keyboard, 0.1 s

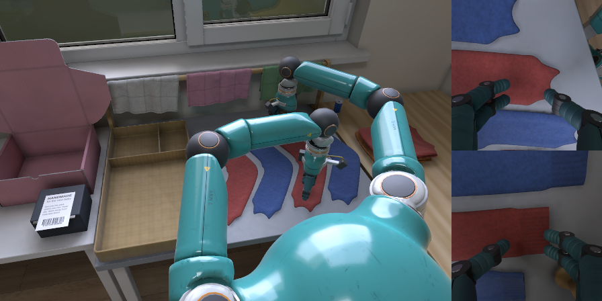R 205 682 916, 1 100 0, -55 0 83, 44, tips 0 -31 145, 12 30 147, -12 30 147. L 236 679 616, 0 100 0, -35 0 -94, 44, tips 0 31 145, 12 -30 146, -12 -30 146. Base. Camera 721, 0 65 76, 100 0 0

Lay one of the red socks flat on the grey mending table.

R> d1 f6 s3 L> d1 f6 w1
